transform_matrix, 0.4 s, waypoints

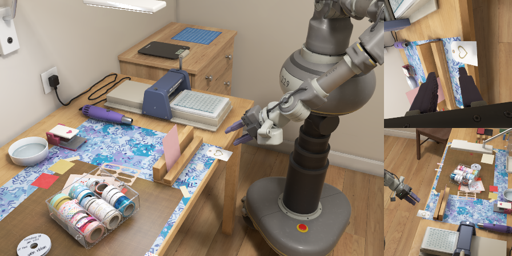R 451 144 94, 51 -56 -65, -45 47 -76, 36. Camera 939 1021 757, -31 -78 -54, -93 37 0
matrix: -0.730 -0.452 0.513 0.451 -0.684 0.469 -0.559 0.144 0.012 -0.759 -0.651 0.094; gripper: 0.036

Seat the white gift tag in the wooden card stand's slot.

matrix: -0.737 -0.128 0.664 0.431 -0.676 0.132 -0.725 0.152 0.006 -0.983 -0.184 0.028
